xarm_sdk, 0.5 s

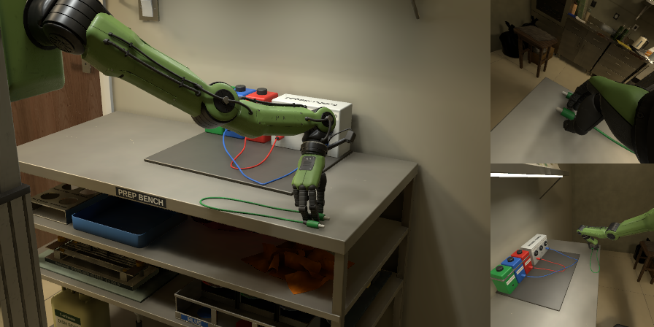R 411 -555 16, 3 -15 -99, -100 -6 -2, 28, tips 15 26 124, 24 68 125, 6 70 125, -10 40 65. Base. Camera -844 -1140 654, 80 50 -35, 53 -85 0
arm.set_servo_cartesian([411.3, -555.1, 16.1, -178.9, -8.9, -86.9])
arm.set_gripper_position(249)
arm.move_thumb(15.1, 26.0, 124.0)
arm.move_index(23.7, 67.9, 125.4)
arm.move_middle(6.0, 70.4, 124.7)
arm.move_ring(-9.8, 40.3, 64.9)
base.move(0.0, 0.0, 0.0)

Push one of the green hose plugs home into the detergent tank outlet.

arm.set_servo_cartesian([419.5, -539.5, 56.7, -181.5, -3.6, -91.3])
arm.set_gripper_position(243)
arm.move_thumb(15.2, 25.7, 124.1)
arm.move_index(23.9, 67.8, 125.5)
arm.move_middle(6.0, 68.9, 125.2)
arm.move_ring(-9.8, 40.5, 65.4)
